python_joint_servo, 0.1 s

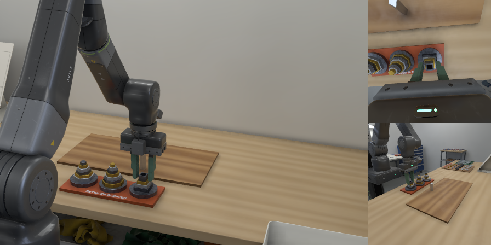R joints 3 41 100 0 39 -3, 489 -85 862, 0 0 -100, 1 -100 0, 32. Torso joints 461. Base. Camera -599 -496 1476, 90 25 -37, 28 -96 3
arm.servo_j([0.047, 0.716, 1.749, 0.004, 0.674, -0.055])
arm.gripper.move(0.032)
torso.move(0.461)
base.move(0.000, 0.000, 0.000)

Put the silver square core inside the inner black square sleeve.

arm.servo_j([0.042, 0.689, 1.729, 0.004, 0.723, -0.029])
